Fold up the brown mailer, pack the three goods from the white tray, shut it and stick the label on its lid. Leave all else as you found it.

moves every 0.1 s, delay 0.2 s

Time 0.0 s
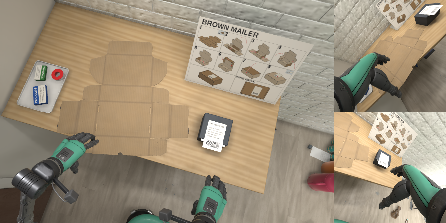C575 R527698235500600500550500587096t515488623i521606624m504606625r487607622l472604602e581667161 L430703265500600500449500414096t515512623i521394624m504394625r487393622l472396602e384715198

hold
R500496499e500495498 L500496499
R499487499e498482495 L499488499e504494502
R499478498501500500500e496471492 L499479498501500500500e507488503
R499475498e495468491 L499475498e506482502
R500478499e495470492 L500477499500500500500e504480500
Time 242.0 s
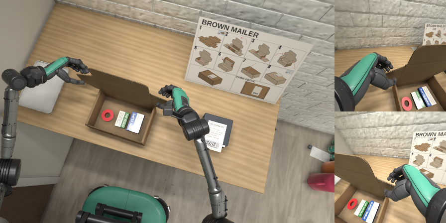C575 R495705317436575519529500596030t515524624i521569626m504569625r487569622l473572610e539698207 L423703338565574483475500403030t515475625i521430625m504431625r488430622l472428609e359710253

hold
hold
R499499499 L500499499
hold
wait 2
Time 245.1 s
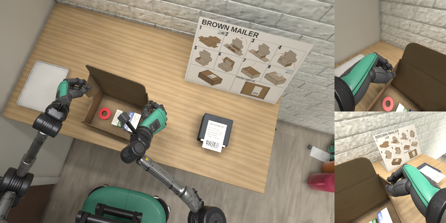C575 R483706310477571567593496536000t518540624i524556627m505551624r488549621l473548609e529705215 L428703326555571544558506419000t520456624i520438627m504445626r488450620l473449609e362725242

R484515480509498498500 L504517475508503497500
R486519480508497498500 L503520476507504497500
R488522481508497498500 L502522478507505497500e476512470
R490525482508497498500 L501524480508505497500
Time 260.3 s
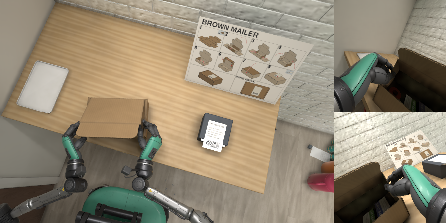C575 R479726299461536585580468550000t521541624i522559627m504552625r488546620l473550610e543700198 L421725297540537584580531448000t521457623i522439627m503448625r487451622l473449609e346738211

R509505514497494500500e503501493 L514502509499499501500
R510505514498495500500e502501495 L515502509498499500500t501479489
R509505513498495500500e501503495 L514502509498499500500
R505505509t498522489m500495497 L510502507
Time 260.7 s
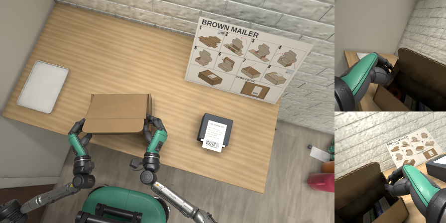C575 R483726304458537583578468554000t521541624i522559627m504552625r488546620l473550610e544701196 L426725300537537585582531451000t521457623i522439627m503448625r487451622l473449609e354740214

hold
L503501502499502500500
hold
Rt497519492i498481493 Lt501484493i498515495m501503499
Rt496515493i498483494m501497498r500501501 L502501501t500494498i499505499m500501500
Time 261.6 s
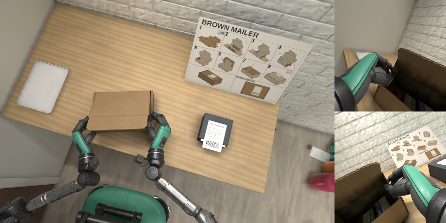C575 R485726306456537582577469556001t520540623i521559627m505553625r488547621l473550610e544701195 L428725301536538585582531451002t521459623i521438627m503447625r487450622l473448609e356741215

Rt496509497i499489496 Lt499506500i500495500m500492500r500493500l500494500
Rt496509497 L498500501t496513501i500491499m500487500r500483501l500485500
Ri500490497 Lt495518501i499486498m500483500r500480500l500482500
Rt497508497 L498500500t496520501i500486499m500482500r500480500l500482500
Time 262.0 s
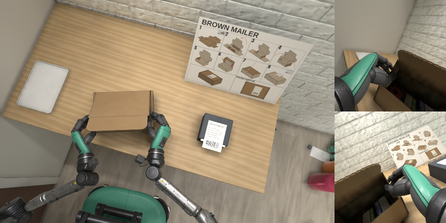C575 R485726306456538581577469556001t519540624i520559627m504553625r488547621l473550610e544701195 L427725302537538585581531451015t520465624i521432627m503439625r487441622l473440609e355740215

Rm499500500 Lt497520501i500486500m500483500r501487500l499483500
Rr500501500 L499500501t498519500i500486500m500483500r500483500l500484500
Rt498508497m500499499 L499500500t499518500i500485500m501483500r500483500l500485498
L499499499t500513500m501487500r500485499l501490497
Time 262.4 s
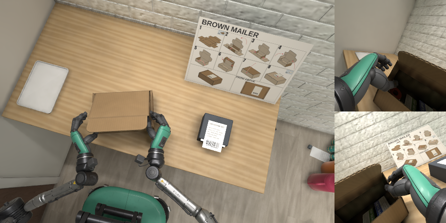C575 R485727306455538581577469556001t519539624i521559627m504552625r488547621l473550610e544701195 L426725302537538585581531451061t515490625i521413626m503416626r488418622l472415610e355740215

L499499496l500492497
L499498488
Ri499491497 L498498481
L491496478
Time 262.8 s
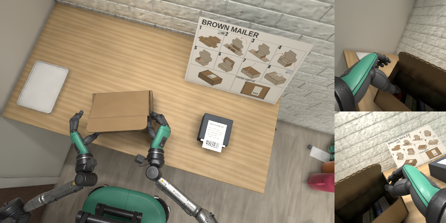C575 R485727307455538581577469557001t519539624i521559627m504552624r488548621l473550610e544701195 L426725299537538585581531451085t515503625i521403626m504403626r488403621l473404606e354740214

L483493482498501500500
L474488500494504500500e473490500
L469484521489506500500e471484511
L468481536487508501500e475481519
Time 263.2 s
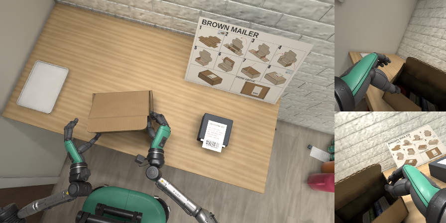C575 R484727306455538581576469557001t519540624i521559627m504552624r488548621l473550610e544701195 L419722293539542582580529447085t515503625i521403626m504403626r488403621l472403606e347739210

L471480542485509501500e479479523
L477482540485512500500e481478524
L485485535485516499500
L495491529486521498500
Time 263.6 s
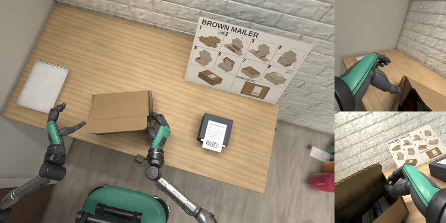C575 R484727307455538581576469557001t519540624i521559627m504552624r488548621l473550610e544701195 L409715308549557566571517432085t515503625i521403626m504403626r488403621l472403606e337730219

L504495524486525496500
L509498522486527495500
L511499522486527495500
L512500522485527495500
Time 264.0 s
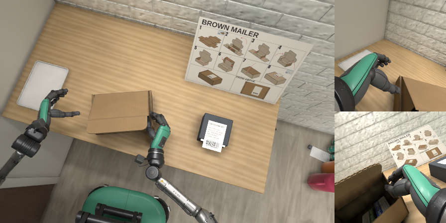C575 R484727306455538581576469557001t519540624i521559627m504552624r488548621l473550610e544701195 L410713318569565532543499410085t515503625i521403626m504403626r488403621l472403606e332722227

L515502523484525495500
L524504524480517495500
L535507523475510495500
L544509523471504496500
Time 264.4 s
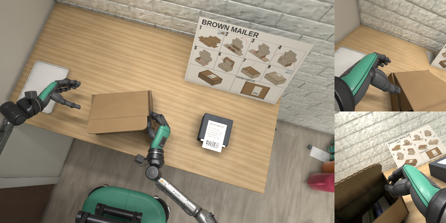C575 R484727306455538581576469557001t519540624i521559627m504552624r488548621l473550610e544701195 L418713325577563491510474404085t515503625i521403626m504403626r488403621l472403606e340715241

L546511522471501498500
L544513516476500499500
L539516510482499500500
L532519503490499501500
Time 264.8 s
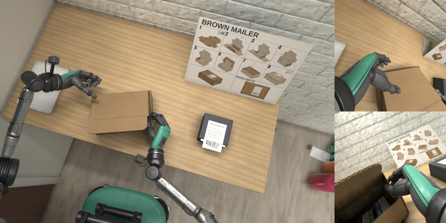C575 R484727307455538581576469557001t519540624i521559627m504552624r488548621l473550610e544701195 L436717333579550464503438421085t515503625i521403626m504403626r488403621l472403606e363705257

L525521497
L515520494
L508516493
L503509496
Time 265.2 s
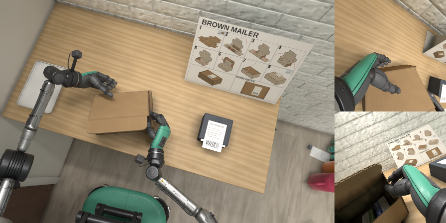C575 R484727306455538581576469557001t519540624i521559627m504552624r488548621l473550610e544701195 L447725332579547460504431427085t515503625i521403626m504403626r488403621l472403606e372704258

hold
hold
hold
Rt499504499i500496499 L498500499500499500500
R501502500t499500500i500499500 L497500498500498500500
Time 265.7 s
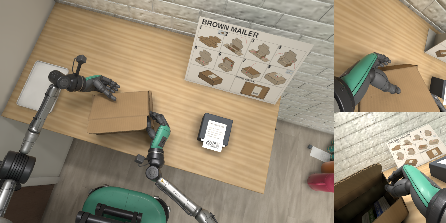C575 R484727306455538581576469557001t519540624i521559627m504552624r488548621l473550610e544701195 L448727331579547460504432427085t515503625i521403626m504403626r488403621l472403606e372706257

R502502500t500499500i500501500m500501500r500501500l500501500 L497500498500497500500
Rt500499500i500502500m500502500r500502500l500502500 L497499498
R503501500t499498499m500503500r500503500l500503500 L497499498500498500500
Rt499497499i500503499m500504500r500504500l500504500
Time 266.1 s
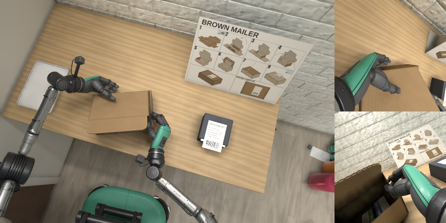C575 R485727306455538581576469557004t520538624i521561627m504553624r488549621l473551609e544701195 L446727331580547463506432427085t515503625i521403626m504403626r488403621l472403606e370708256

R503500500t497490500i500507499m500511501r500514501l500509500
Rt496483500i500511499m500516501r500518501l500519500 L500500499
R501499500t497482501i500513500m500518501r500520500l500523500
R501499500t498490501i500509500r500513500l500515500 Lt499500499
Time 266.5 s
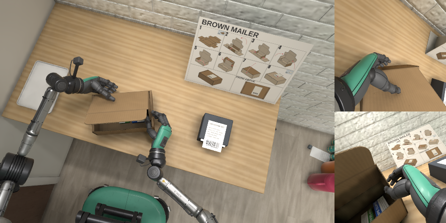C575 R486727307455538580576469557023t517528624i521568626m504564625r488562622l472562610e545701194 L446727330580547464507432427085t516503625i521403626m504403626r488403621l472403606e369708256

Rr500509500l500508499
R501499500m500502500
R501499499
R502499496 Lt498500500
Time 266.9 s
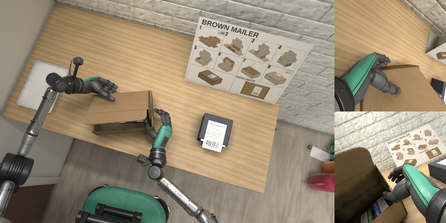C575 R486727307455538580576469557044t515517625i521577626m504576625r488576622l472578609e545701194 L446727330580547464507432427085t516503624i521403626m504403626r488403621l472403606e369708256

R502498488
R504497480 Lt498499500
R511493474
R518488472501498498500 Lt497499500
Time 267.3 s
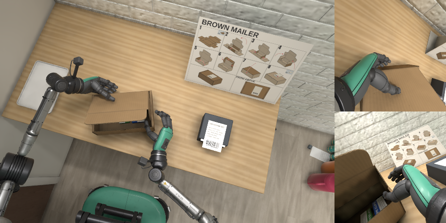C575 R487726302455538580576469557044t515517625i521577626m504576625r488577622l472579609e547699190 L446727330580547464507432427086t516504624i521403626m504403626r488403621l472403606e369708256

R519481475501493493500
R516475481501488487500 Lt497499500
R511470486502484482500
R505467489503481479500
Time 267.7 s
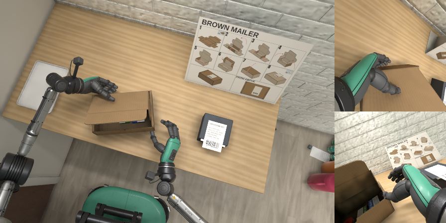C575 R494719292452542577567462563044t515518625i521577626m504576625r488577622l472579609e553690177 L446727330580547464507432427085t515503624i521403626m504403626r488403621l472403606e369708256

R495467491504482477500
R484469493505485477500
R470471495507489479500
R458472496509492480500 Lt497499500
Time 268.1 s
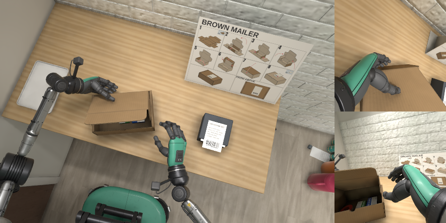C575 R493706287450555567534442574044t515518625i521577626m504576625r488577622l472579609e555681169 L446727330580547464507432427085t515503624i521403626m504403626r488403621l472403606e369708256

R452473497510494480500e498502528
R451474497510495481500e496501534
R450477498509496483500e494500540
R449482499508496485500
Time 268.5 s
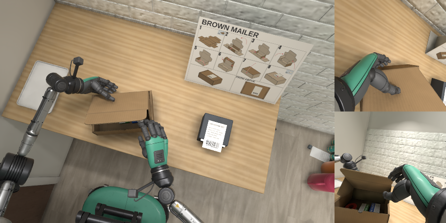C575 R474695286460560570508426567044t515518625i521577626m504576625r488577622l472579609e554681179 L446727330580547464507431428086t515504624i521403626m504403626r488403621l472403606e369708256

R448493501505497490500
R451501503
R469503502501500499500
hold
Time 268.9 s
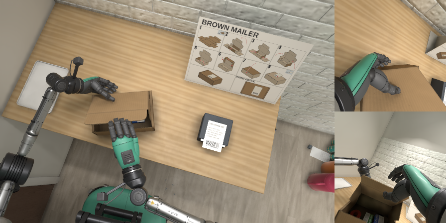C575 R453691287467560573494422562044t515518625i521577626m504576625r488577622l472579609e547684199 L446727330580547464507431428086t515503624i521403626m504403626r488403621l472403606e369708256

R500500499 Lt497498501
hold
R500500500
hold
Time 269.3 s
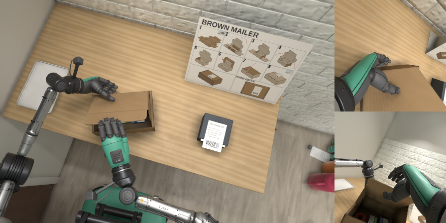C575 R450692287467560573494421561044t515518625i521577626m504576625r488577622l472579609e546685202 L446727330580547464507432427085t514503625i521403626m504403626r488403621l472403606e369708256

R499501502
R496507509 Lt498499500
R493513516e493505512 Lt498499499
R493514517
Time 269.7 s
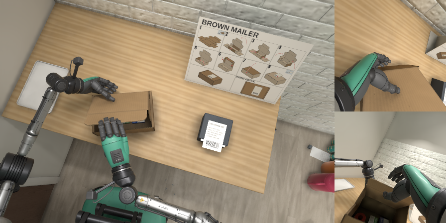C575 R449693289467560573494421561044t515518625i521577626m504576625r488577622l472579609e545686203 L446727330580547464507432427085t514503625i521403626m504403626r488403621l472403606e369708256

R494510514 Lt498500499
R496506507
Lt499500500
hold
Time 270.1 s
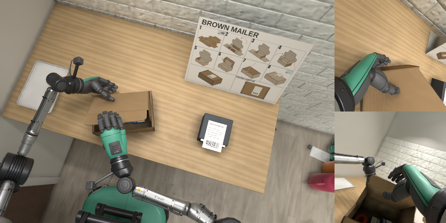C575 R447698295467560573494421562044t515518625i521577626m504576625r488577622l472579609e542688208 L446727330580547464507432427085t514503624i521403626m504403626r488403621l472403606e369708256

hold
R500500500
Rt500504499i500496499m500497500r500497500l500496500
Rt500506499i500494499m500495500r500495500l500494500 Lt499500500
Rm500495500l500494500 Lt500501500
Rt500503500i500496500m500495500r500495500l500494500 Lt501500500
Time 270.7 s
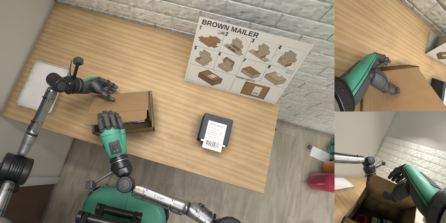C575 R447698295467560573494421561040t515520624i521574625m504575625r488575622l472577609e542688208 L446727330580547464507432427085t514503624i521403626m504403626r488403621l472403606e369708256

Rt500503500i500497500m500495500r500495500l500494500
Ri500497500m500495500r500495500l500495500
Rt500503500i500496500m500495500r500495500l500495500
Rt499503500m500495500r500495500l500495500
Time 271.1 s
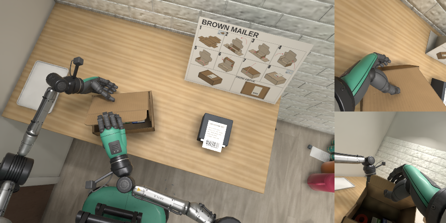C575 R447698295467560573494421561029t516524624i521569625m504568625r488569622l472569609e542688208 L446727330580547464507432427085t515503624i521403626m504403626r488403621l472403606e369708256

Rt499503500i500497500m500495500r500495500l500495500
Rt500503500i500497500m500495500r500495500l500495500
Rt500504500i500497500m500495500r500495500l500495500
Rt500504500i500496500m500495500r500495500l500495500
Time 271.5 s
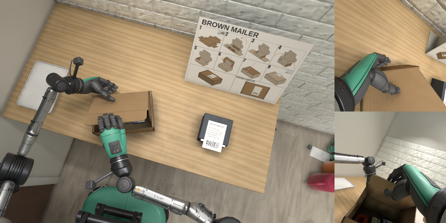C575 R447698295467560573494421561021t515528624i521565625m504562625r488563622l472562609e542688208 L446727330580547464507432427085t515503624i521403626m504403626r488403621l472403606e369709256

Rt500504500i500496500m500495500r500495500l501495500
Rt500504500i500496500m500495500r500495500l501495500
Rt500504500i500496500m500500499r500495500
Rt500504500i500496500r500495500
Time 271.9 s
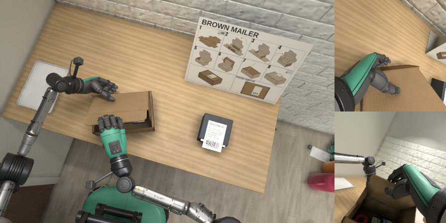C575 R447698295467560573494421561011t515532624i521560625m504556626r488556622l472556609e542688208 L446727330580547464507432427085t515503624i521403626m504403626r488403621l472403606e369708256

Rt500504500i500496500m500502500r500499500l500499500
Rt500504500i500496500
Rt500504500i500496500
Rt500504500i500495500
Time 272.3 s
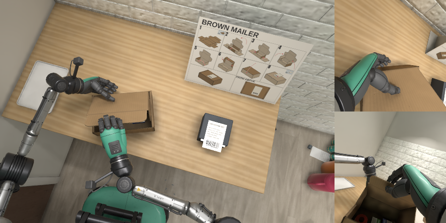C575 R447698295467560573494421561004t515537624i521555625m504557625r488553622l473553609e542688208 L446727330580547464507432427085t515503624i521403626m504403626r488403621l472403606e369708256

Rt500504499i500498499m500498499r500498499l500499500
Rt501511495i499494497m500496498r500497499
Rt502519492i499491495m500495498r500497498
Rt502520491i499490495m500496498r500497498
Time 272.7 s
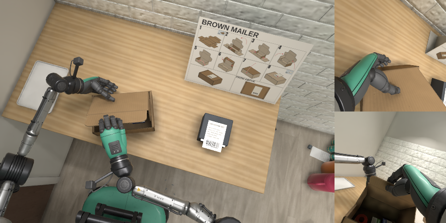C575 R447698294467560573494421561001t515539625i521554626m504556625r488553622l472553609e542688208 L446727330580547464507432427085t515503624i521403626m504403626r488403621l472403606e369709256

Ri500489496l501498499
R500499499502499501500t502518493
R500500499505499501500 L500499500499500500500
R501501499510500502500r501498499l500499500 L500499500498499500500
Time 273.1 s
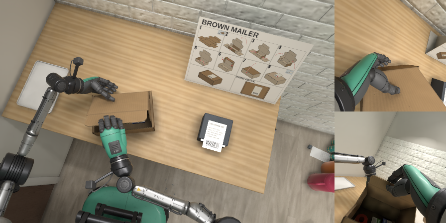C575 R447698295466559573493421561000t515541623i522553625m504554624r487553621l473553609e542689207 L446727330580547464507432427085t515503624i521403626m504403626r488403621l472403606e369708256

R501502499516501503500i498489495 L501499499496499499500
R501503499519501503500e495523494 L501499499496500499500
R500504499520500503500 L501499500496500499500
R500504499521500503500 L500499500497500500500
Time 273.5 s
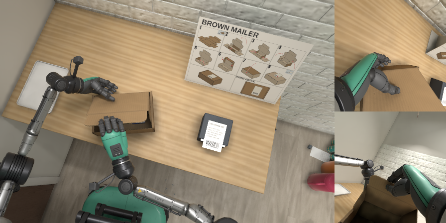C575 R447698294465542584495410544000t516541624i521554625m504554624r488553621l472553609e541696205 L446727330581545462507428431085t515503624i521403626m504403626r488403621l472403606e370708256

R500505499522501503500 L500500500497500500500
R500506499522501503500e489517504 L500499500
R500508499521500503500i499487495r500499500l501497499
R500511500521500503500
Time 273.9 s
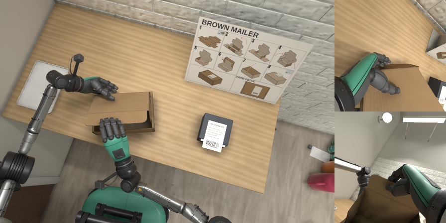C575 R447699294465515593498401515000t516541624i521555626m504554624r488553621l472554610e537705204 L446726330581543460507426434085t515503624i521403626m504403626r488403621l473402606e371706257

R500513500520500504500
R500516500515500503500 Ll498501501
R500517502509500502500
R500518505t500517493i500486494l502495498 Ll498503501
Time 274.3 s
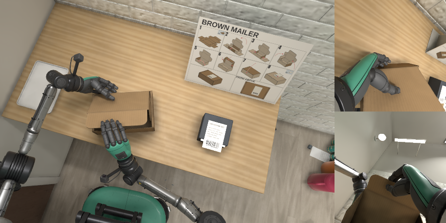C575 R447703293464489593500401488000t516541623i520555626m504554624r488553621l472555610e532710207 L446726330581543460507426433085t515503624i521403626m504403626r488402621l473400605e371706257

R500519507499500501500 Ll498503502
R499519510495500501500 Lr499503501
R498517513493500501500 Ll497505503
R498516514492500500500t501516493i499488495r500496498l501498499
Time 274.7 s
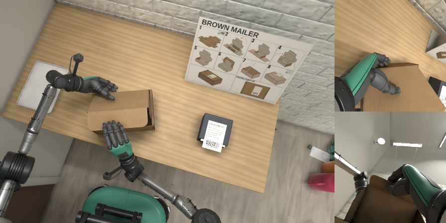C575 R447709294464487593501401487000t515541623i521554625m504555624r488555622l473554609e529713208 L446726330581543460507426433085t516503624i521403626m504403626r488400621l473399604e371706257

R498514514492500499500t502518492i499490496 Lr500504501l497506503
R499511511t503520492i500492497m501494499r501495498 Lt496499501
R499509508495499500500t504522491m501493498r501496498l500501500 Lt495500500
Lt494500500l497507503
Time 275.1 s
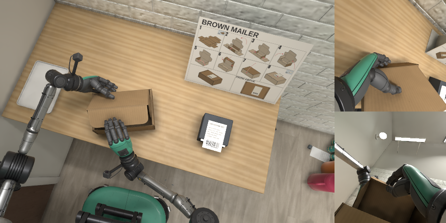C575 R447713297465493593500400493002t513538624i520552625m504558625r487558622l473553608e528713208 L446726331581543460506426433085t519503625i521403626m504403626r488401622l473400605e371706257

Ri499491496r500496499 Lr500502501l498504502
R498507507t503516494i499493497m500494498r500497499 Lt496493501i500504501m500502500r500502500l499501501
R496509505494499500500t501505498i500497499m500498499r500499500 L503502499500499501500r500501500l499500500
R494512503492499500500t500499500i501500500m500500501r501500500 L503502501501499501500r500501500
R492513501491499499500t500499500i500501500m500501500r500501500l500501500 L503502502502499501500r500502500l499501501
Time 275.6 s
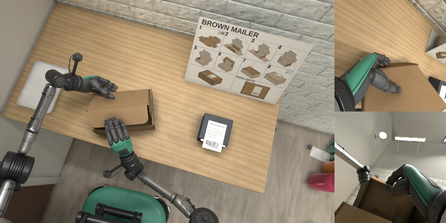C575 R447714297465493593500400493003t514538624i521553625m504559625r488559622l473554609e528714208 L446726330581543460506426433082t519502625i521405626m504404626r488400621l473399604e371706257

R493511501492499499500t501501500i500502500m500501500l500502500 L502502502502499501500t498497500l499501500
R496510501491499499500t501501499i500502500m500500499r500500499l500502500e503497500 Ll499500500
R498510501491499499500t502498499i500507500m500503499r500502499l500504500 L502501500501499500500r500502501l499497499
R499510502490499499500t502492499i500515500m500509499r500506499l500513500 L502501499501500500500t500507499i500496499m500498500l499504502
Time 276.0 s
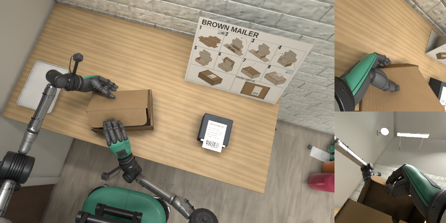C575 R445717297465501594500400501012t513532625i521556625m504563626r487565623l473556609e528714208 L446726332581545462507428431075t515496626i521407627m504405626r488401621l473399604e371706257

R499510503490499500500t503485499i500518500m500514499r500511499l500515501 L501502498502500500500l499506503
R499510502489499500500t502482499i500517500m500518499r501510499l499518501 Lr499502500l499506503
R500510501489499499500t500489500m500509500r501511498l500514500 L502500497502499500500r499500500l498504502
R499509500489499499500t499496500m500500501r501507499 L503500496502499500500
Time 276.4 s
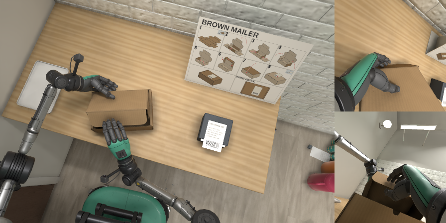C575 R444722297465513593499401513038t515521624i521572625m504576625r487577621l473570610e530714206 L446727332580547463507431428083t516502625i521403626m504403626r488403622l473402605e370707257

R499509500488499499500t499500501 L503501496503499500500t499501500
R499510500488499498500m500494500r500498501 L502501496503499500500t498501500
R500511500487500498500m500494500r499495501 L502501496503499500500
R501511500487500498500m500494500r499494501 L502502496504499501500
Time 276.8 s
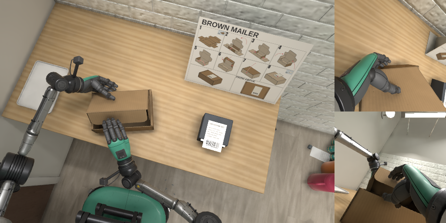C575 R444725296465527590498404528052t515515624i521579625m504584625r488586620l473581609e532713204 L446727331580548465507434426085t516503625i521403626m504403626r487403622l472403606e369709255

R501512500486499499500t500494500m500499500r499492501 L502502496504499501500
R501512501485499499500t500490500m500501500r499494501 L502502496505500501500t498500499
R500511501486500498500t500485501m500502500r499496501 L503503496505500501500l498500500
R500509501491500499500t499480502
